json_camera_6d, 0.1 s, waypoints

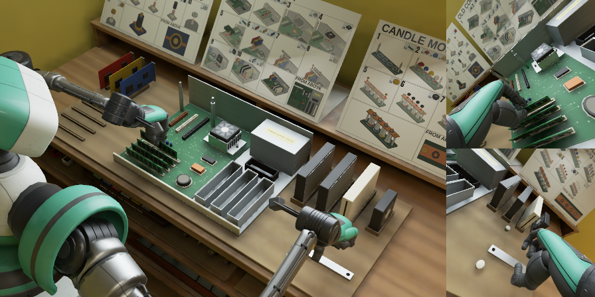R 227 223 1187, 0 74 67, 61 -53 58, 18, tips 17 24 107, 17 70 107, 6 44 74, -10 40 66, -21 39 59. L -174 -23 1436, 1 66 75, -55 63 -55, 0, tips 15 -39 124, 23 -52 126, 6 -54 125, -10 -43 56, -22 -42 51. Base. Camera 1026, 0 -74 -68
{"right": {"position": [0.227, 0.223, 1.187], "rotation": [-0.790, -0.410, 0.455, 0.613, -0.534, 0.582], "gripper": 0.018, "thumb": [0.017, 0.024, 0.107], "index": [0.017, 0.070, 0.107], "middle": [0.006, 0.044, 0.074], "ring": [-0.010, 0.040, 0.066], "little": [-0.021, 0.039, 0.059]}, "left": {"position": [-0.174, -0.023, 1.436], "rotation": [0.832, 0.413, -0.370, -0.554, 0.628, -0.546], "gripper": 0.000, "thumb": [0.015, -0.039, 0.124], "index": [0.023, -0.052, 0.126], "middle": [0.006, -0.054, 0.125], "ring": [-0.010, -0.043, 0.056], "little": [-0.022, -0.042, 0.051]}, "base": [0.000, 0.000, 0.000]}

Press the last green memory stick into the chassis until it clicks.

{"right": {"position": [0.227, 0.223, 1.187], "rotation": [-0.784, -0.415, 0.462, 0.621, -0.529, 0.578], "gripper": 0.018, "thumb": [0.017, 0.023, 0.106], "index": [0.017, 0.070, 0.108], "middle": [0.006, 0.044, 0.074], "ring": [-0.010, 0.040, 0.065], "little": [-0.021, 0.038, 0.060]}, "left": {"position": [-0.174, -0.021, 1.439], "rotation": [0.830, 0.416, -0.372, -0.558, 0.623, -0.549], "gripper": 0.000, "thumb": [0.017, -0.055, 0.118], "index": [0.022, -0.043, 0.122], "middle": [0.006, -0.047, 0.122], "ring": [-0.010, -0.041, 0.057], "little": [-0.021, -0.042, 0.051]}, "base": [0.000, 0.000, -0.001]}
